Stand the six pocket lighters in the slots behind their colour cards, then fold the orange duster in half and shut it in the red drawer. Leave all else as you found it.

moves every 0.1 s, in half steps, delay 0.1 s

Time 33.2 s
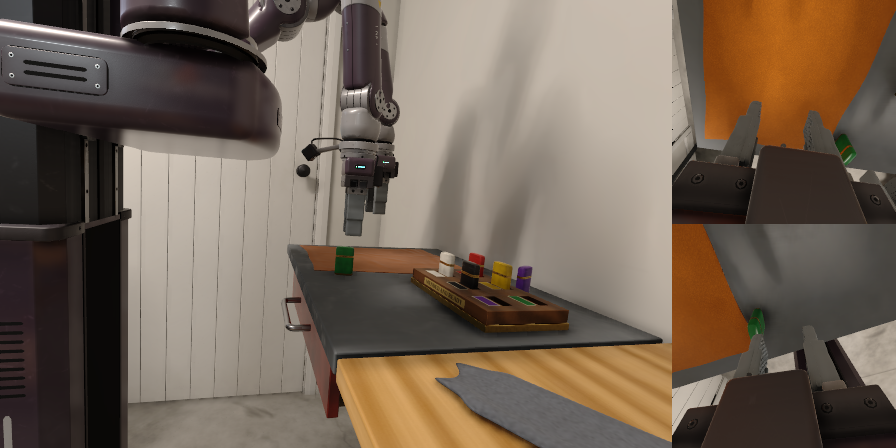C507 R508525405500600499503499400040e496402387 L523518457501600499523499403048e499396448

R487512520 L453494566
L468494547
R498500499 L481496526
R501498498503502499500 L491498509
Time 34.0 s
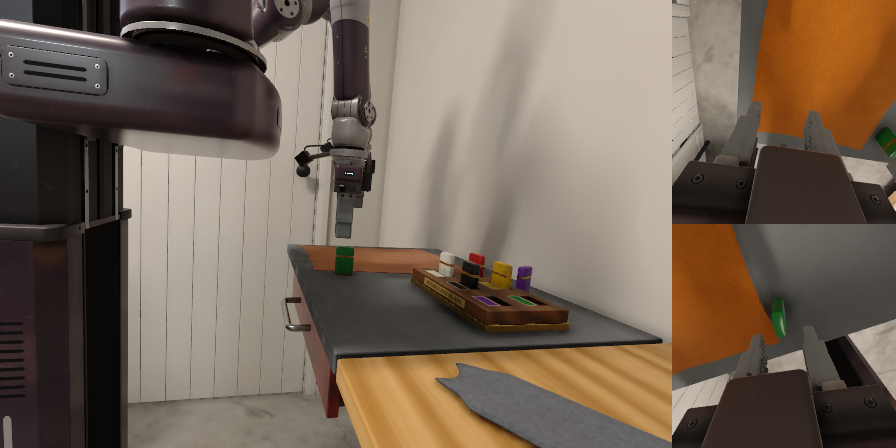C507 R505527411500600500501500400040e493404391 L512517473500600500524500403048e492394459

R497500496
R498500495 L500498496
hold
hold
hold
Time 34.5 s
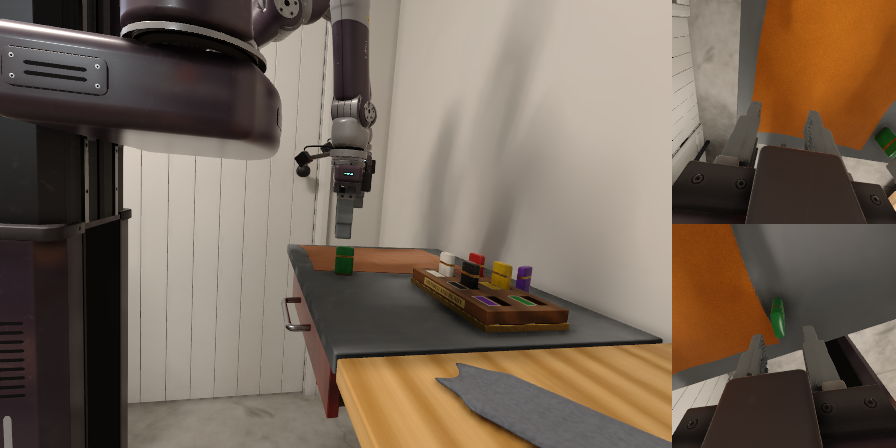C507 R505527411500600500501500400040e493405391 L513517473500600500524500403048e492394459

R504512502500502500500
R507526504500504500500
R507540504500504500500 L499498497
R504546502500504500500
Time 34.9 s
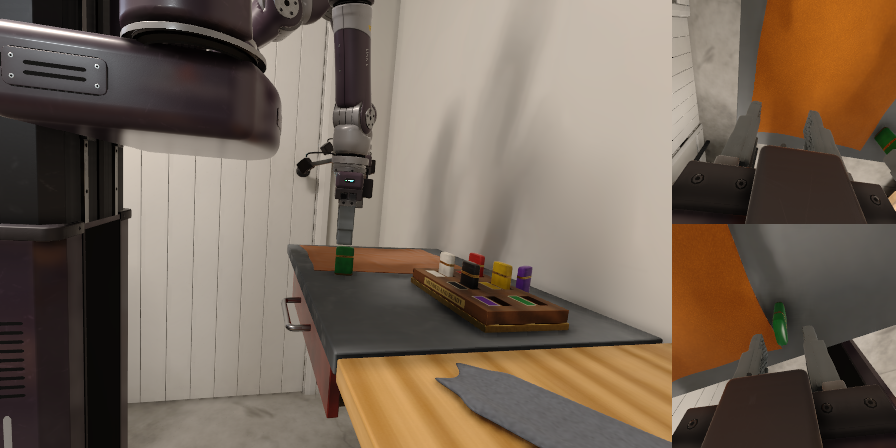C507 R506531411499600499500499400040e495407392 L513517473500600500524500403048e492394459

R502538501
R499526497503500499460
R497514496
hold
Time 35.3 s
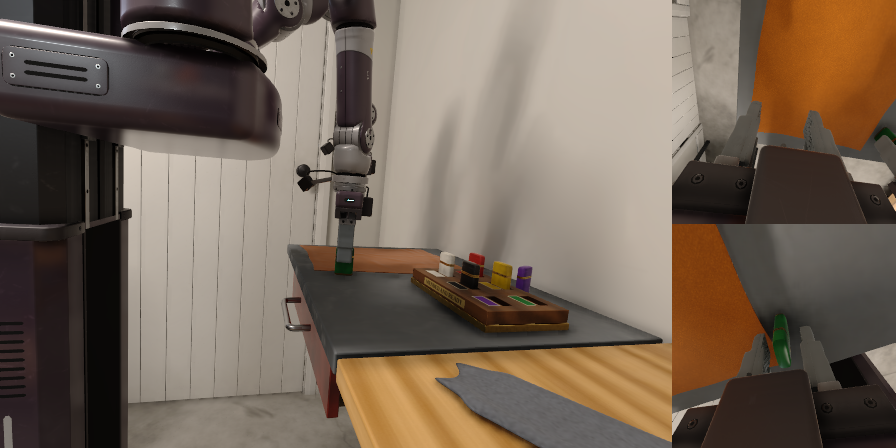C507 R506539412499600500498500400020e497415395 L513517472500600500524500403048e492394459

R499500497
hold
hold
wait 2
R499476497
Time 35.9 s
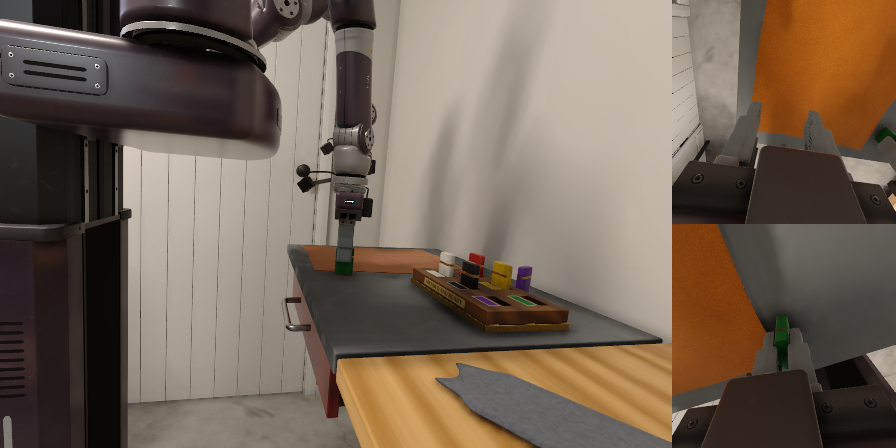C507 R506539412500600500499500400014e497415395 L513517472500600500524500403048e492394459

R499448497
R502420496
R508404493498494499500
R534424475497472501500
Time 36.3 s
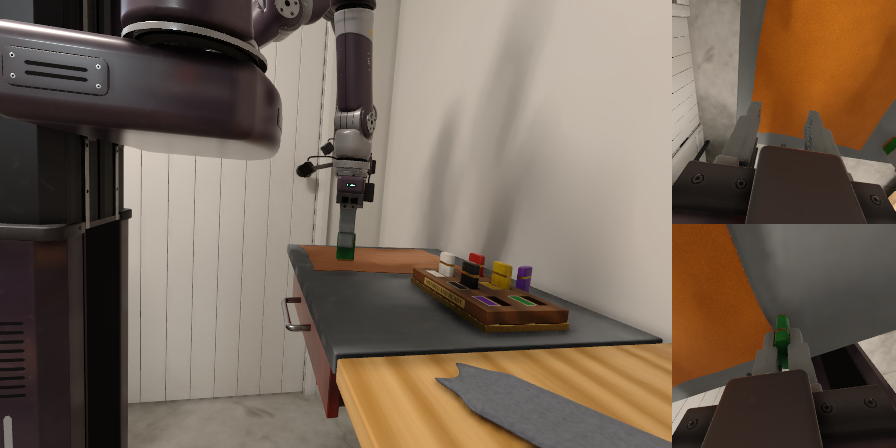C507 R507529412500600501498501400014e495407391 L513517472500600500524500403048e492394459

R563456454497452501500
R579480445500442500500
R583494442498438499500
R581498441499436497500
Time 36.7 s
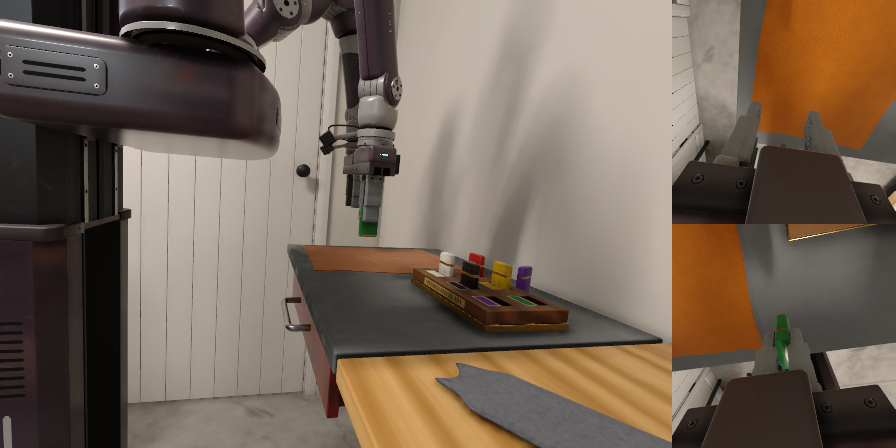C507 R518518404499600500529500404014e500398381 L513517472500600500524500403048e492394459

R581500441499436497500
R582500440499436497500
R582498440498438499500
R584498441498438499500
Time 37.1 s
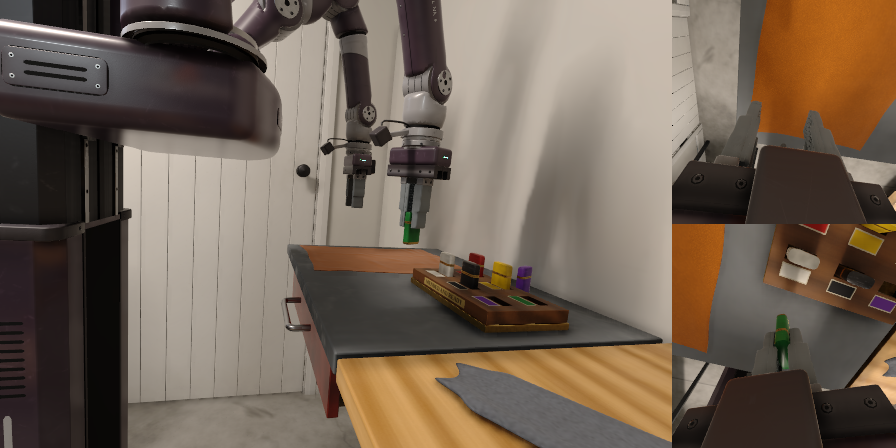C507 R536518392499600500569501428014e511400373 L513517472500600500524500403048e492394459

R581500441499436497500
R581498441499436497500
R582498440499436497500
R581498441499436497500
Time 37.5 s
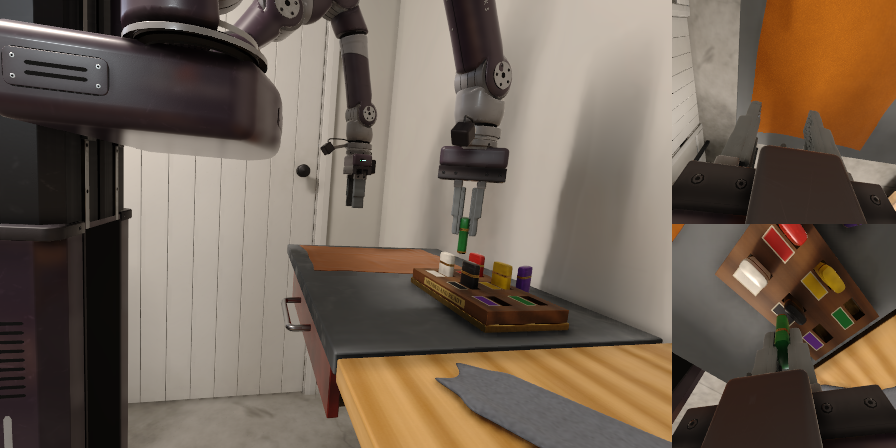C507 R554518380499600500595501467014e520403364 L513517472500600500524500403048e492394459

R579504445499440497500
R567526452498450499500
R548546465498462499500
R526548480499478497500 L498498499
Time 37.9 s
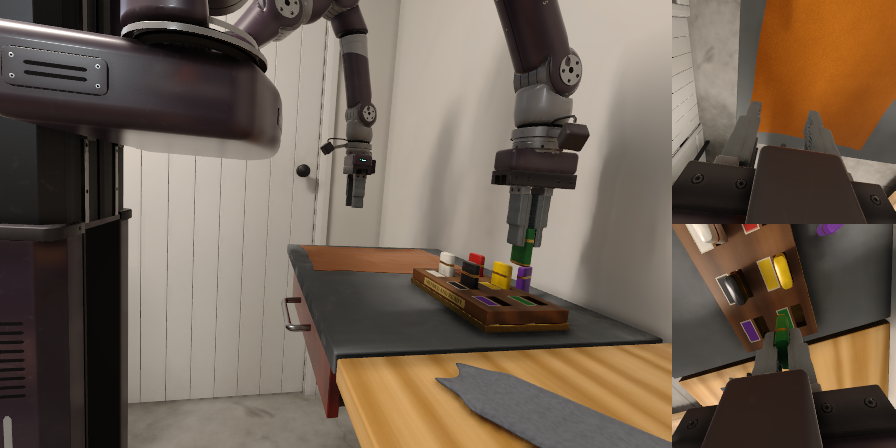C507 R570521369499600500599501510014e529410356 L513517472500600500524500403048e492394459

R508538493
R499520497
hold
hold
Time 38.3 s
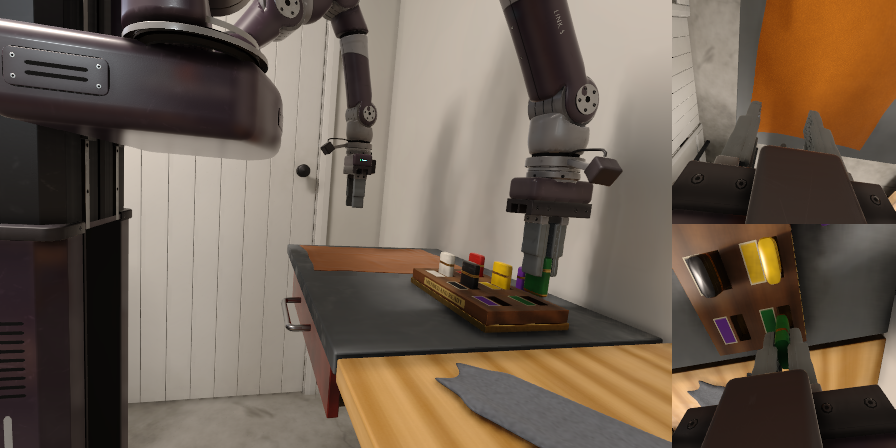C507 R574529366500600499598500520014e532417356 L513517472500600500524500403048e492394459

hold
R501504503500498500500
R503508506
R503512504
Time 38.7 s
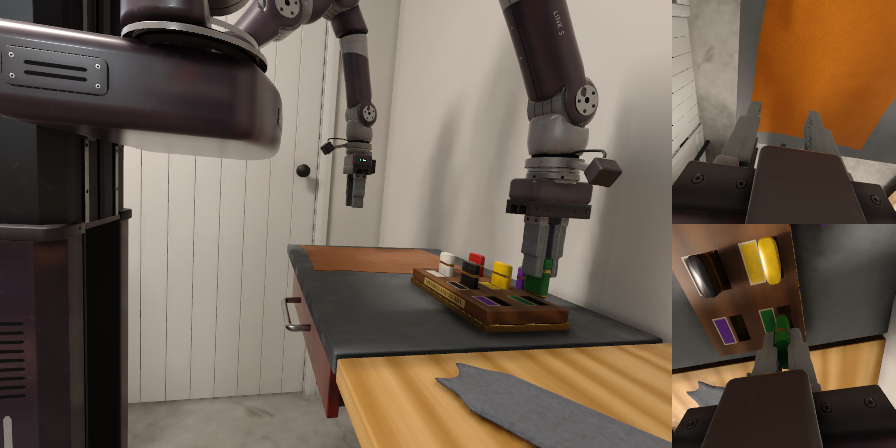C507 R574530367500600499598500520014e533418356 L513517472500600500524500403048e492394459

R499516502
R498516499
R498516499
R498516499
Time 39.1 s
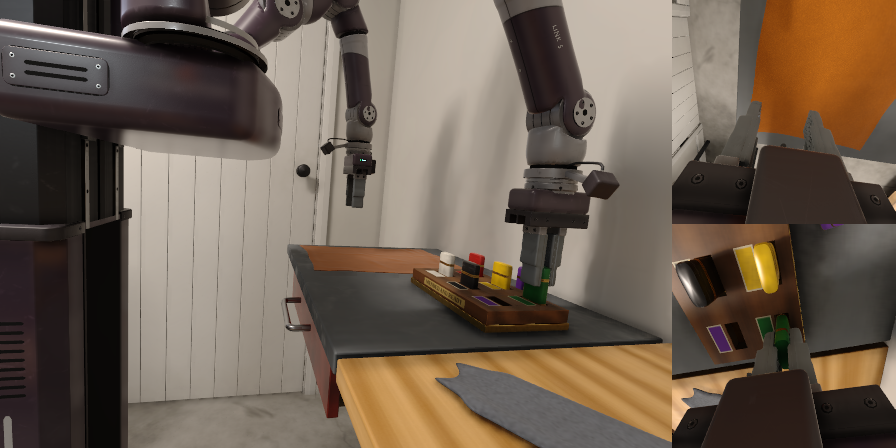C507 R574533367500600499598500520014e534421356 L513517472500600500524500403048e492394459

R498514499
hold
hold
R498498499
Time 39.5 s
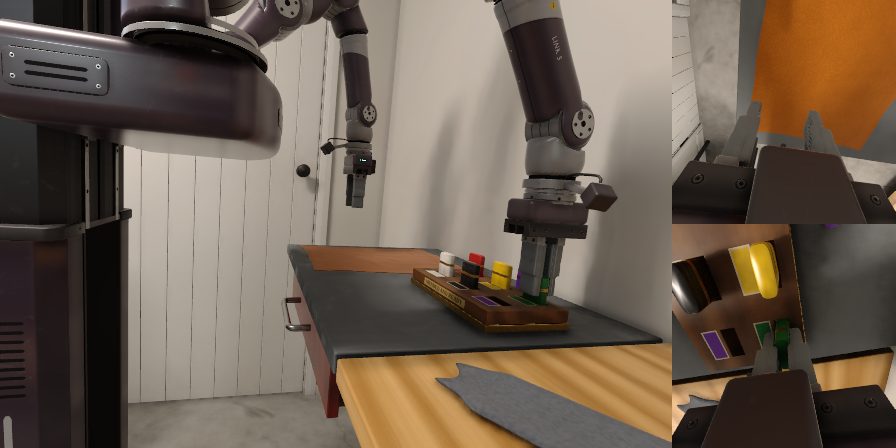C507 R574536367500600499598500520014e534423357 L513517472500600500524500403048e492394459

hold
R498498499500500500516
hold
hold
hold
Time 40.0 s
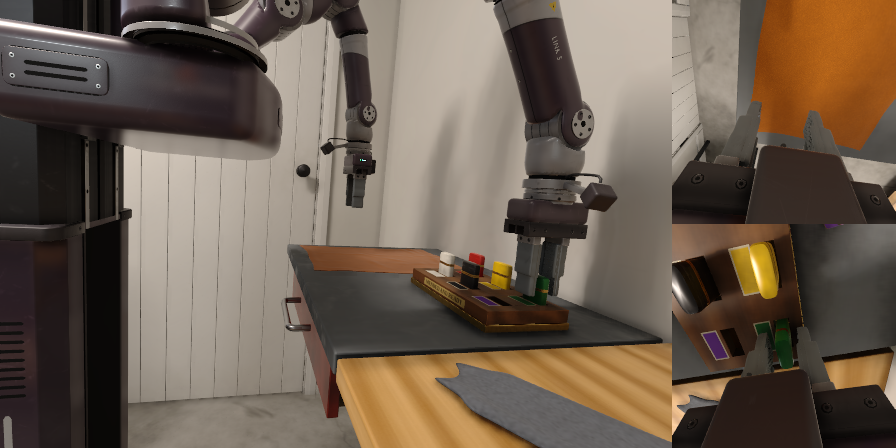C507 R574536367500600499598500520030e534423357 L513517472500600500524500403048e492394459

R498496499
R498476499
R501456503502504501500
R506450519503522499500
R512456536504544500511
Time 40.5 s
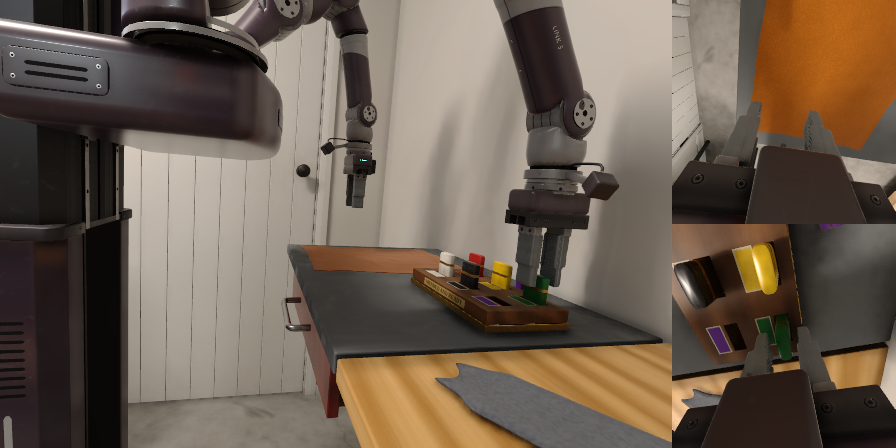C507 R575531368500600500598500519030e533419356 L513517472500600500524500403048e492394459

R517472545506556501500
R519488549506560501500
R518498551505560498500
R519500549505560498500
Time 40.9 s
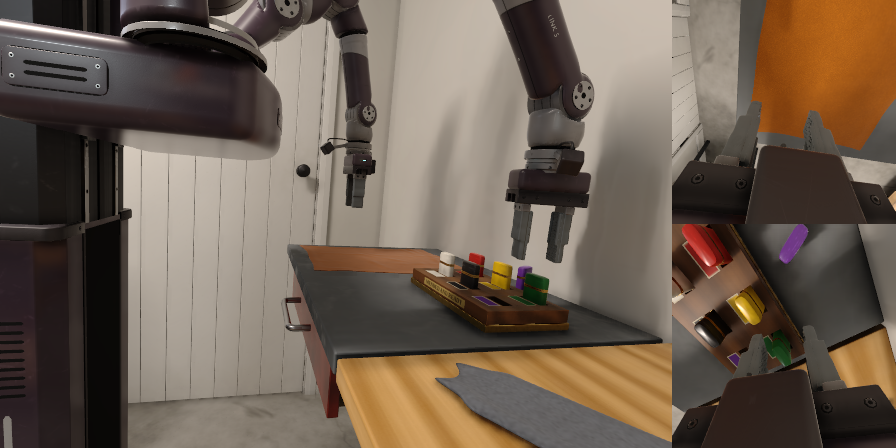C507 R578525377500600503598500481041e532418360 L513517472500600500524500403048e492394459

R519498549506560497500
R517498548506558497500
R518498546505556496500
R518502539505550496500
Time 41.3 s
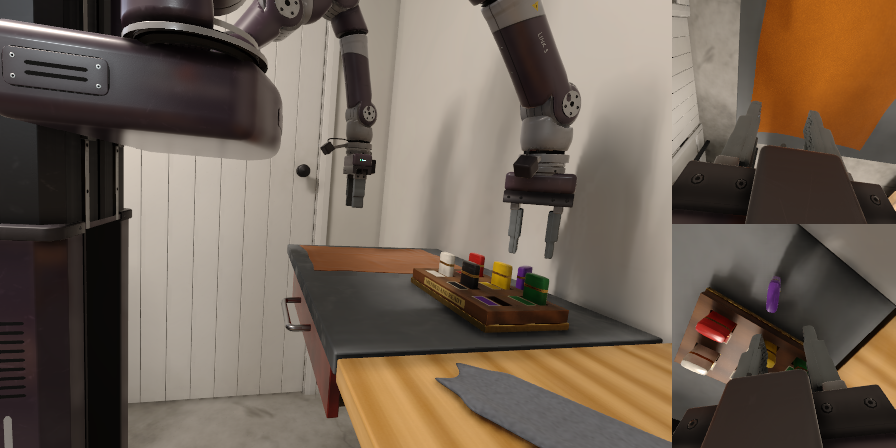C507 R583525388504600505580500440041e532422365 L513517472500600500524500403048e492394459

R512508529504536497500
R507510517504522497500
R502506505501512498500
R498500499
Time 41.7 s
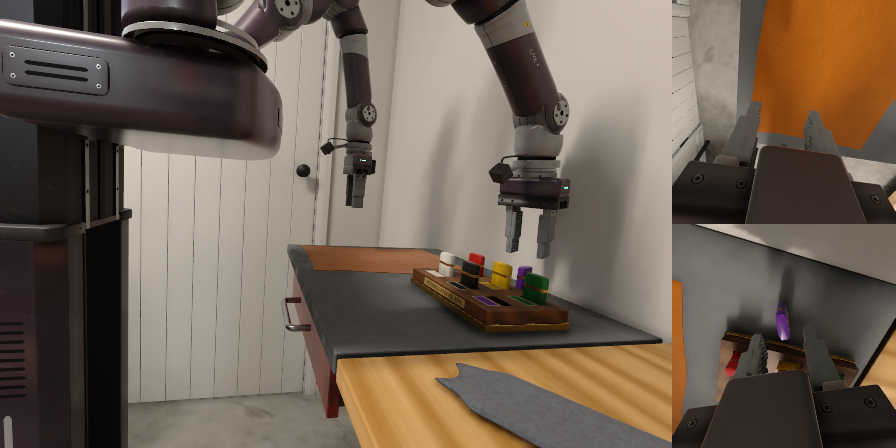C507 R586527395508600506559500420041e532427369 L513517472500600500524500403048e492394459

hold
hold
R500514500
R504528502
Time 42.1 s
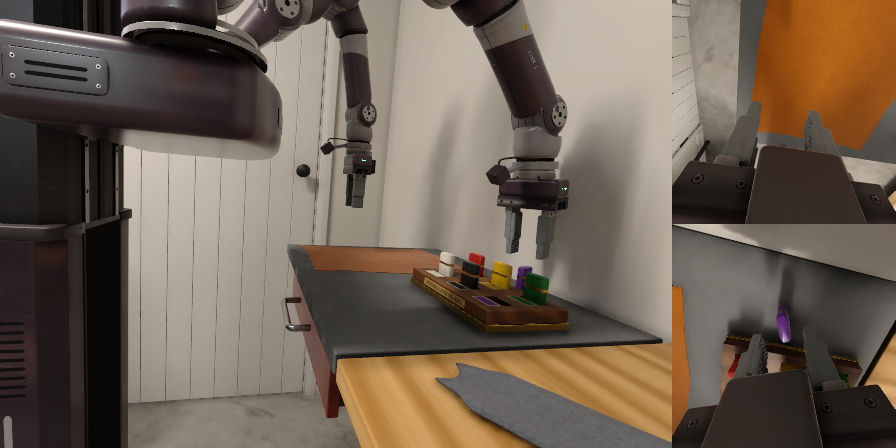C507 R586528395508600505558500418041e532427369 L513517472500600500524500403048e492394459

R504540502
R501546498
R499540497
R498526499501500498460
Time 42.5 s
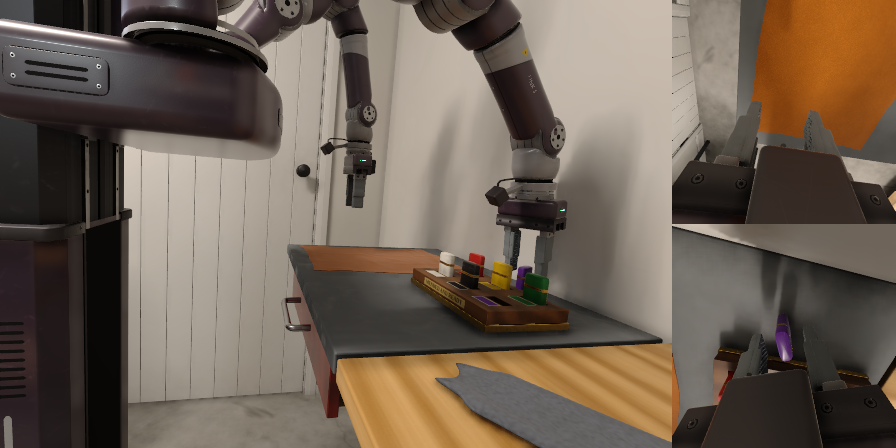C507 R587537396508600505558500419041e534435370 L513517472500600500524500403048e492394459

R498512499
R498504499
hold
hold
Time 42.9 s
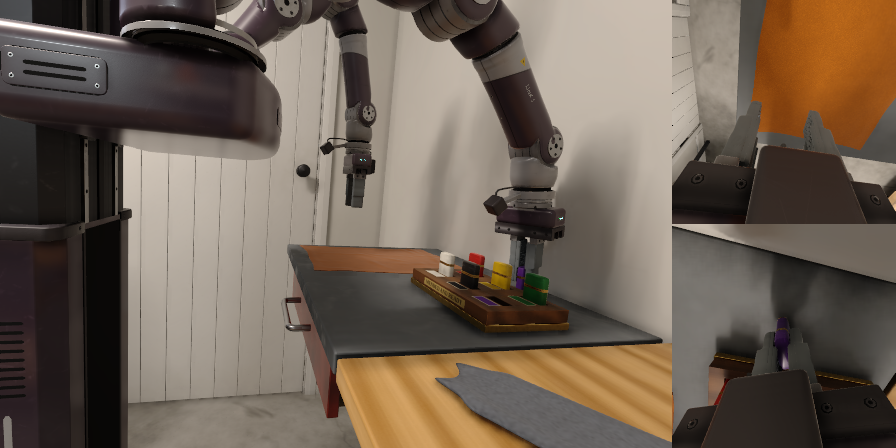C507 R587539396509599505558499419014e534438370 L512517472500600500524500403048e492394459

hold
hold
R497484496
R497460496
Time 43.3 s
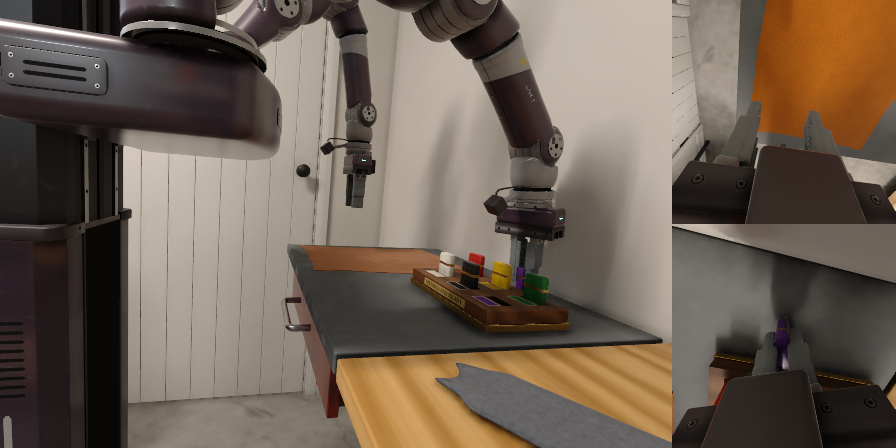C507 R587539396508600505558500419013e534438370 L513517472500600500524500403048e492394459

R498426499
R496408495500496500500
R482418479499478502500
R468440462499462502500
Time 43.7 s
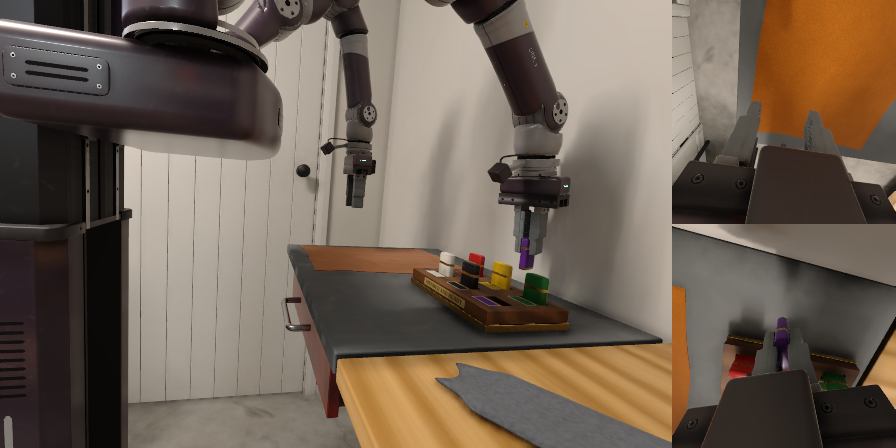C507 R586524395509599506561499420013e532426369 L513517472500600500524500403048e492394459

R458468451499450502500
R452488445499444502500
R451496444499442502500
R451498444500442500500
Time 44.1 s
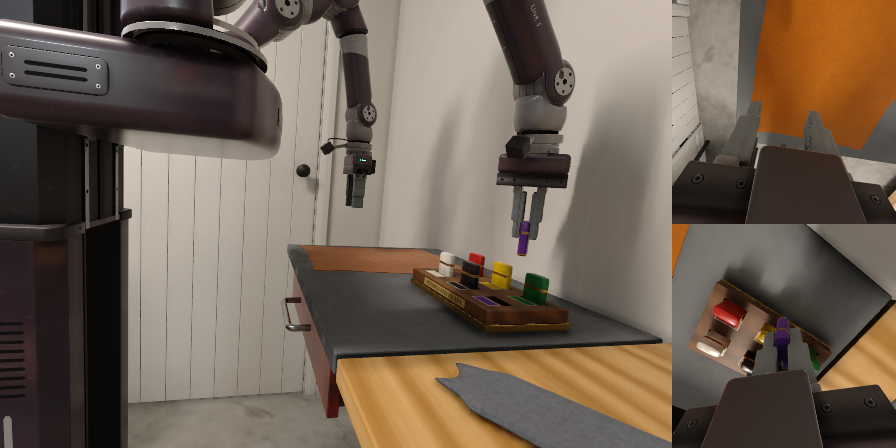C507 R577518385506600508586499449013e529413363 L513517472500600500524500403048e492394459

R451498444500444500500
R451498442499444502500
R453500443499442502500
R454506446499444502500
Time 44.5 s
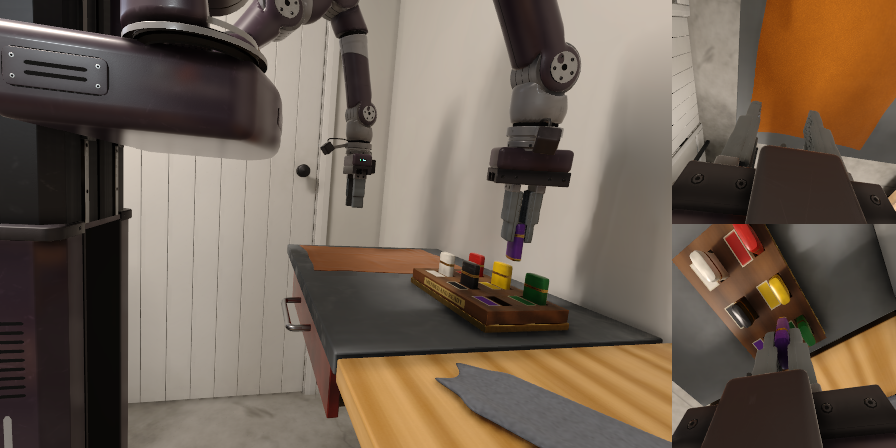C507 R567518373501599510599500490013e526407356 L513517472500600500524500403048e492394459

R462526457500456500500
R471546469500470500500
R484546483498484499500
R496534495
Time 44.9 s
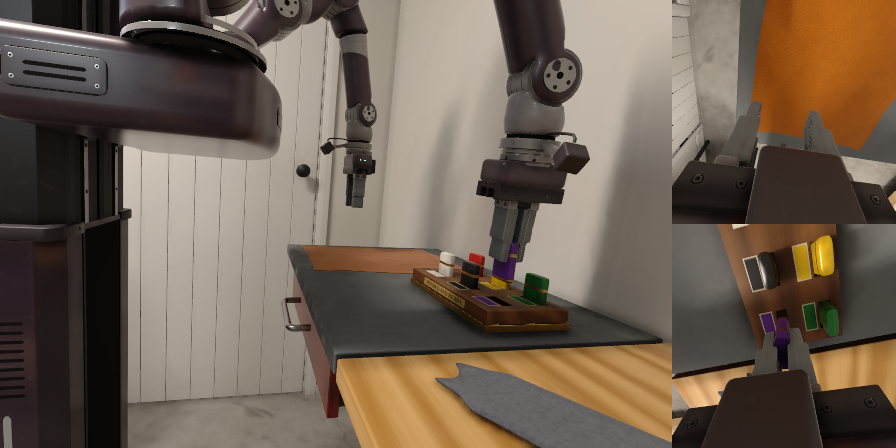C507 R560525365498599510598500519013e526408351 L513517472500600500524500403048e492394459

R498518499
R498504499500500500500
hold
R498496499
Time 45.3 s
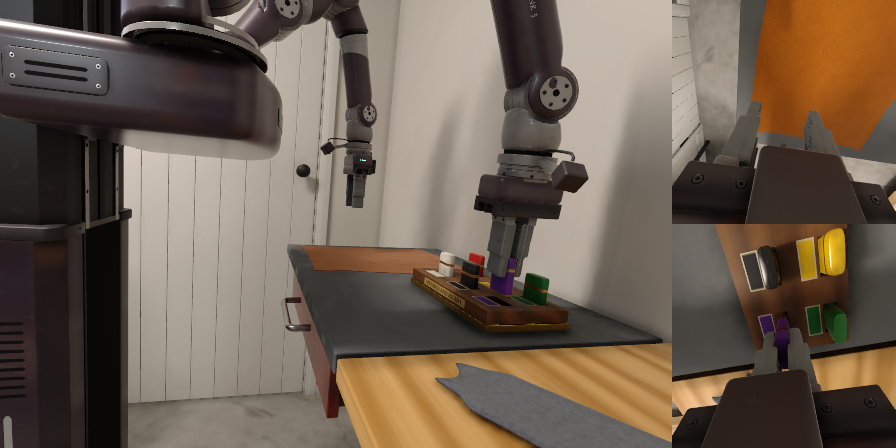C507 R560529364498600510598500520013e528411351 L513517472500600500524500403048e492394459

hold
hold
R498506499
R497516501500498500500
R497520501
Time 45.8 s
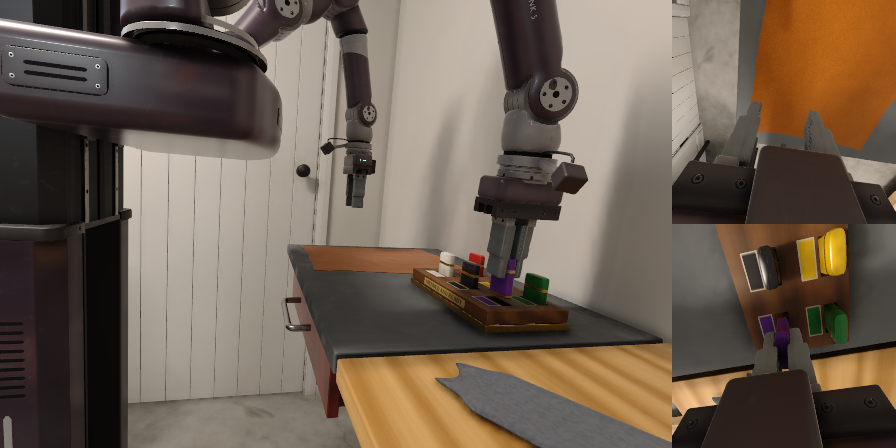C507 R560530364498600509598500520013e528412351 L513517472500600500524500403048e492394459

R498520499
R498520499
R498518499
R498510499
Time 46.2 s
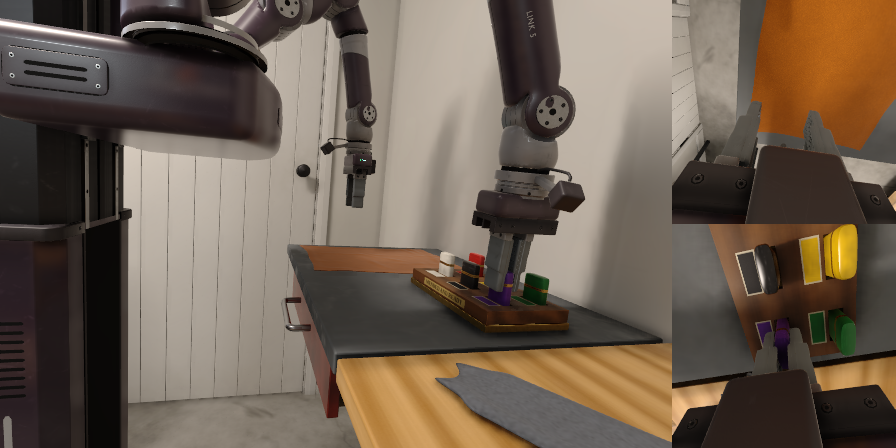C507 R560535365498600509598500521013e530416352 L513517472500600500524500403048e492394459

hold
hold
R498498499500500500517
hold
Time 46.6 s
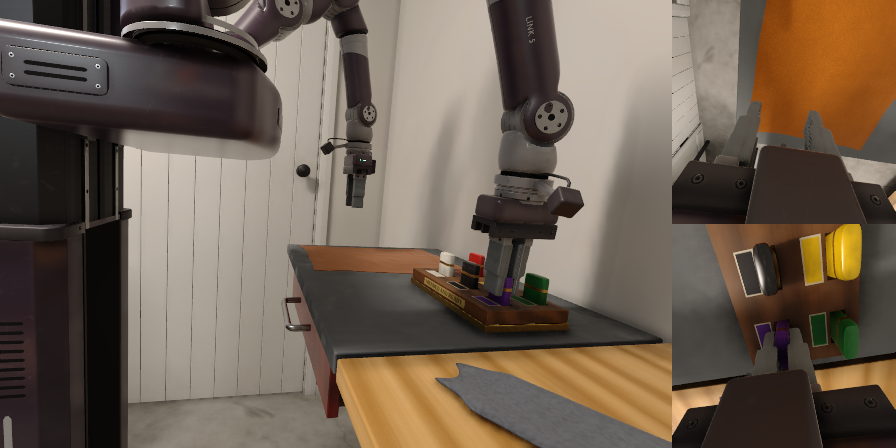C507 R560536365498600509598500521014e530417352 L513517472500600500524500403048e492394459

hold
hold
R498494499 L498498499500502500492
R498476499 L502500501500514500500
R495456504 L504500505500528500500
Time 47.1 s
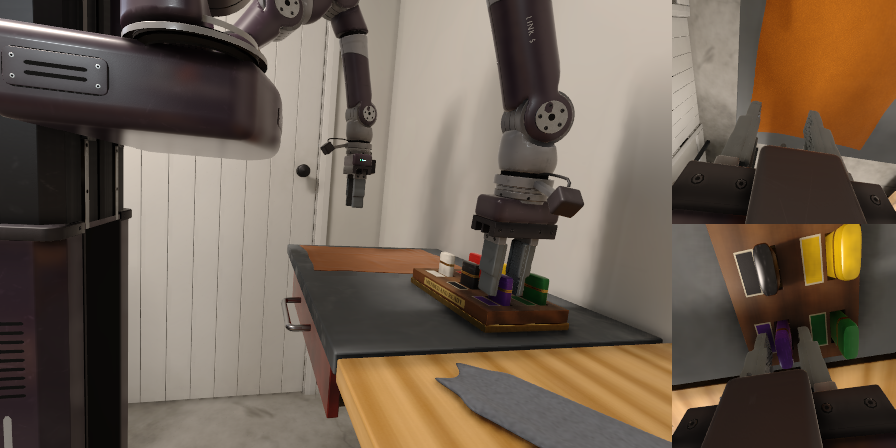C507 R560536365498600509598500521030e530417352 L513517472500600500523500403041e492394459

R484448530 L510502507500544500500
R475450559498502499510 L512504511500556500500
R466466584496502500500 L514504512500562500500
R462482596496500500500 L516504513500562500500
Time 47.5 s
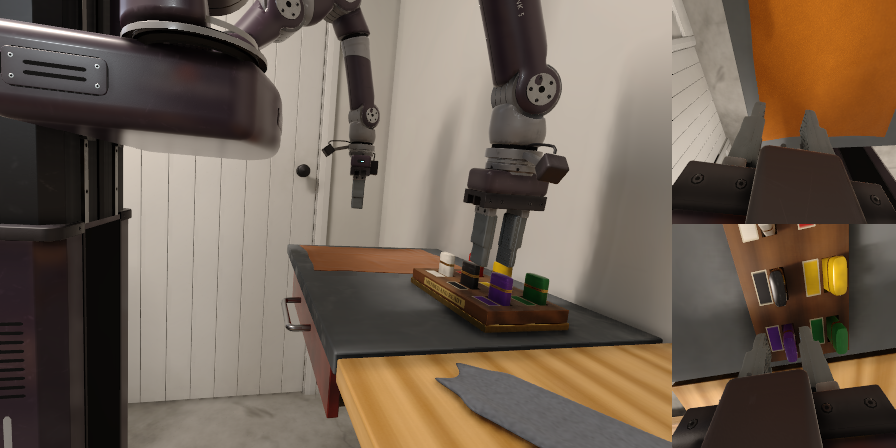C507 R557526371499600509598500520040e525408356 L515518474500600500492500400040e493396460

R461490599496500500500 L514504512500562500500
R459492598 L514502512500562500500
R459492598498502499500 L515502510500564500500
R459492598496502498500 L513504509500564500500
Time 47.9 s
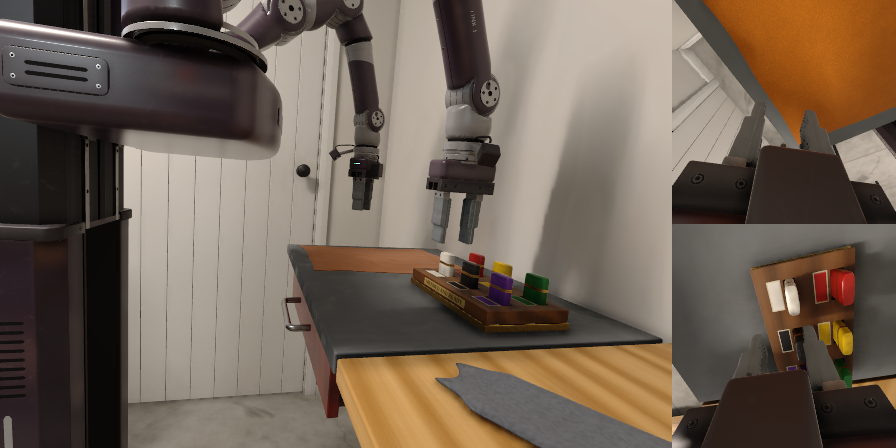C507 R549523392499600505598500520040e518407370 L518519477500600500447499415040e494398461

R459492598496500500500 L515504510501562498500
R459492598497500501500 L513504509501562498500
R462494593497502501500 L513502509500560500500
R466494581 L511502508500554500500
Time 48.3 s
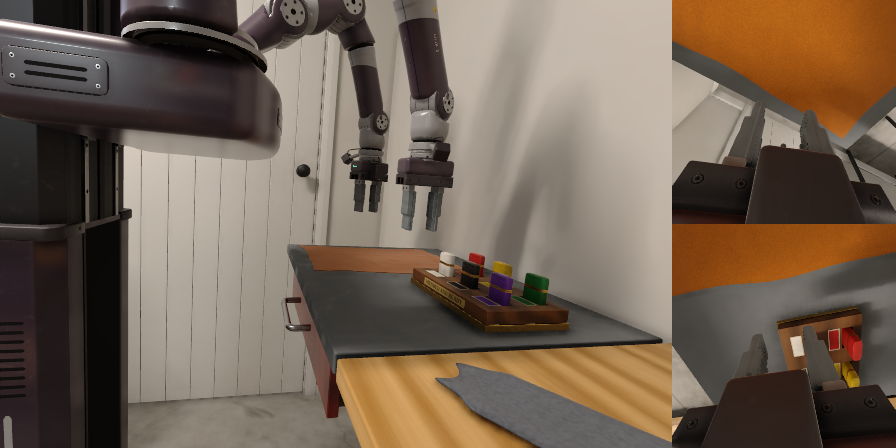C507 R540521414500600501598500519040e510409383 L522520480500600500414500449040e496400462

R474494561500500500500 L509502505501540498500
R482496538 L505500503501526498500
R491498518500500500500 L503498499500512500500
hold
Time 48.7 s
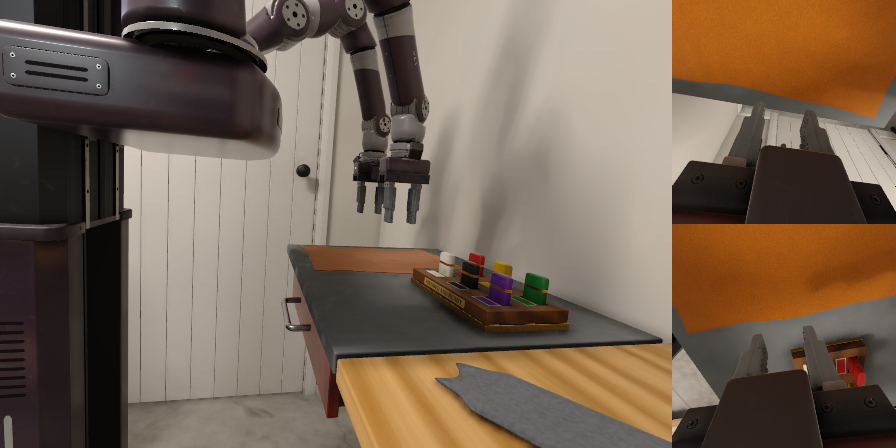C507 R535520428500600499598500518040e506412391 L524521482500600500402500479040e497402463

hold
hold
R500516496 L498514499
R501536494 L498536499
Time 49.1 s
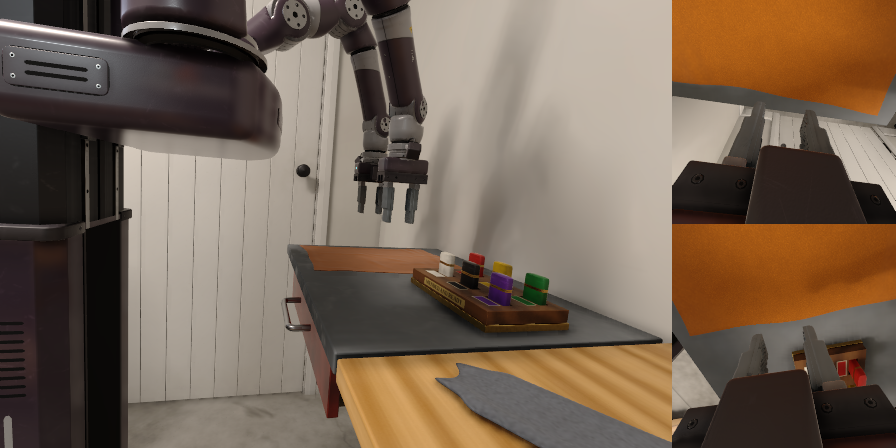C507 R534521429500600499598500518040e505413391 L524521482500600500402500480040e497402463

R505560491 L498562499500502500500
R504580488 L498578499
R502580492 L498580499
R500570496 L499568497
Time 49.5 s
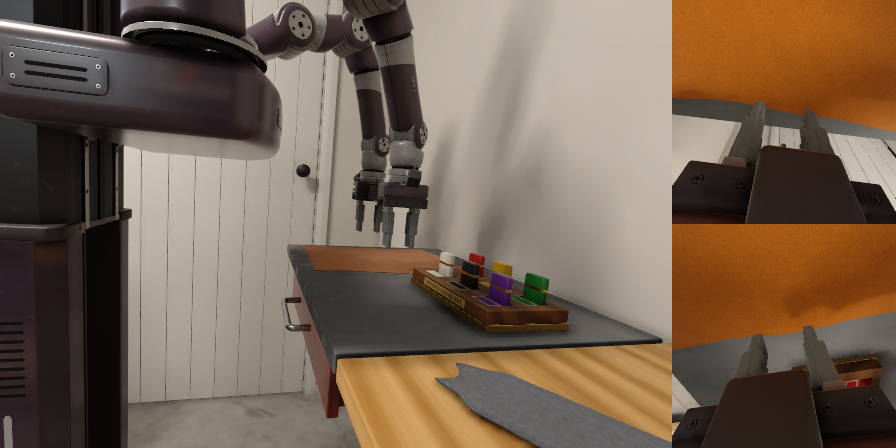C507 R535535427500600499598501518040e508422394 L524536482499600499402499481040e502412466

R497552496 L497548496
R497534496 L496532495
R496520498 L496520498501500498500
R498514499 L498514499
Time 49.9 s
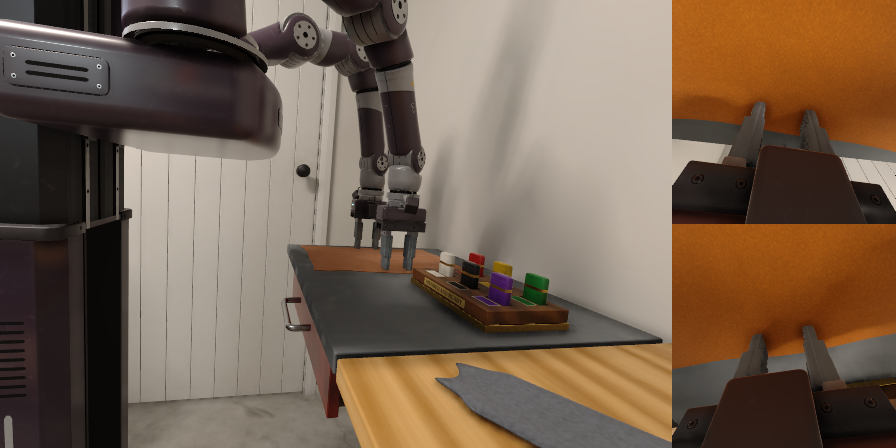C507 R536546427500600499598500518040e510432396 L524547482499600500402499481040e505422468

hold
L500510500
hold
hold
R498508499500498500490 L498508499500502500490
